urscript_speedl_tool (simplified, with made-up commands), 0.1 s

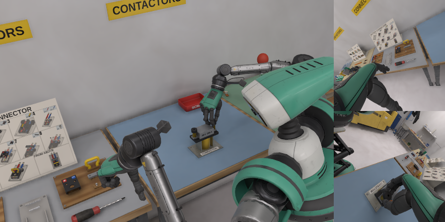R 132 775 1188, -1 100 2, -64 1 -77, 18, tips 15 30 124, 24 64 126, 5 63 125, -10 41 57, -21 41 52. L -165 595 627, 0 100 0, 81 0 -59, 96, tips 15 12 123, 23 -106 124, 6 -106 125, -10 -40 66, -21 -39 60. Base. Camera 896, -5 51 86, 100 9 0

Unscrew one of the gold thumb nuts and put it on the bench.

right: speedl(in_tool([0.000, -0.001, 0.011, -0.01, -0.02, -2.07]), a=5)
right: rq_move(247)
right: set_thumb([0.000, 0.000, 0.000])
right: set_index([0.000, 0.000, 0.000])
right: set_middle([0.000, 0.000, 0.000])
right: set_ring([0.000, 0.000, 0.000])
right: set_little([0.000, 0.000, 0.000])
left: speedl(in_tool([0.000, 0.000, 0.000, 0.00, 0.00, 0.00]), a=5)
left: rq_move(0)
left: set_thumb([0.000, 0.000, 0.000])
left: set_index([0.000, 0.000, 0.000])
left: set_middle([0.000, 0.000, 0.000])
left: set_ring([0.000, 0.000, 0.000])
left: set_little([0.000, 0.000, 0.000])
set_base([0.000, 0.000, 0.00])
